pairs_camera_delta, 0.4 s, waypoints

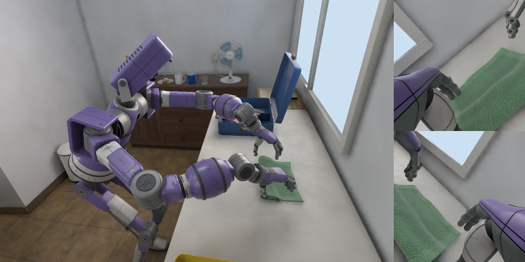R 291 216 836, 31 78 54, 92 -40 4, 76, tips 14 1 125, 21 92 126, 4 92 126, -13 92 122. L 313 108 1023, 9 87 49, -94 -9 33, 75, tips 14 -2 125, 21 -92 126, 4 -92 125, -13 -93 122. Base. Camera 690, -7 -87 -49

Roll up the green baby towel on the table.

R: position x=-7 y=-13 z=+28 rotation rx=-1.0 ry=+4.2 rz=+11.3 grip=-1 thumb thumb_x=+0 thumb_y=+1 thumb_z=+0 index index_x=+0 index_y=+0 index_z=+0 middle middle_x=+0 middle_y=+0 middle_z=+0 ring ring_x=+0 ring_y=+0 ring_z=+0 | L: position x=-1 y=+4 z=+3 rotation rx=-0.3 ry=-0.5 rz=+0.2 grip=-1 thumb thumb_x=+0 thumb_y=-1 thumb_z=+0 index index_x=+0 index_y=+0 index_z=+0 middle middle_x=+0 middle_y=+0 middle_z=+0 ring ring_x=+0 ring_y=+0 ring_z=+0 | base forward=+0 left=+0 turn_left=+0.0
